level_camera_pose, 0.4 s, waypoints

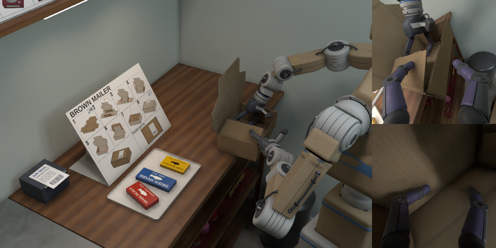R 229 1035 1407, -46 88 -13, -74 -46 -49, 77, tips 0 -16 143, 0 78 144. L 294 979 1270, -6 34 94, 85 51 -13, 81, tips 0 48 146, 0 -49 147. Base. Camera 1058, 0 58 81, 100 0 0
R557759602454588487426454451077t500500500i500500500 L574745567494534594585551487081t500500500i500500500 B500500500

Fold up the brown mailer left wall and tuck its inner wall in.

R558761601454588486426454451097t500483505i500503498 L573747565509546588579551465078i500502500
